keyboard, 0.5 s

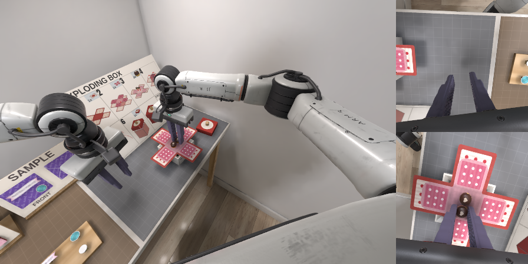R -83 456 370, 0 100 0, -88 0 47, 23. L -234 425 189, 0 100 0, -38 0 -92, 33. Base. Head -16 48. Camera 524, 0 74 67, 100 0 0

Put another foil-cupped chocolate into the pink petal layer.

R> z15
